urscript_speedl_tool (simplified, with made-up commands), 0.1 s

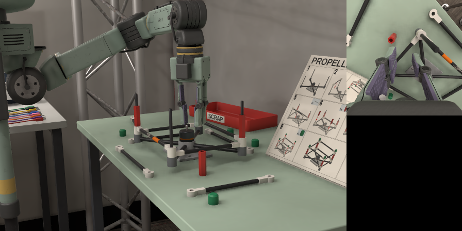R 39 251 1157, 1 100 0, -88 1 47, 30. Base. Camera 389, -1 21 98, 100 3 0

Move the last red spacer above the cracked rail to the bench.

speedl(in_tool([-0.091, 0.205, -0.059, -0.01, -0.02, 0.53]), a=5)
rq_move(191)
set_base([0.000, 0.000, 0.00])
